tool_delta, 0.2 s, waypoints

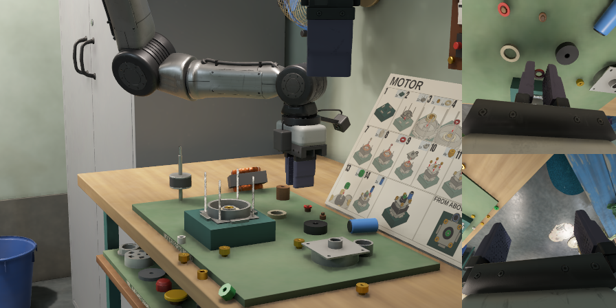R 93 58 708, 0 100 0, -10 0 -99, 94. L 126 323 1287, 0 100 0, 42 0 -91, 16. Base. Camera 418, 0 21 98, 100 0 0

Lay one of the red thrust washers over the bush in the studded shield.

R499499500 L411503450500498500497 B500500500
